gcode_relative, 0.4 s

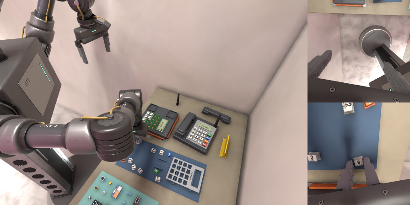R 492 -147 26, 0 0 -100, -92 40 0, 22. L 376 71 394, 0 0 -100, -76 -65 0, 110. Base. Camera 495 -614 754, 12 69 -71, 98 -19 -1

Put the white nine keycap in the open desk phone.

T1 G91 G1 X-0.2 Y0.6 Z-2.2 A0.0 B0.0 C0.0 S14.3
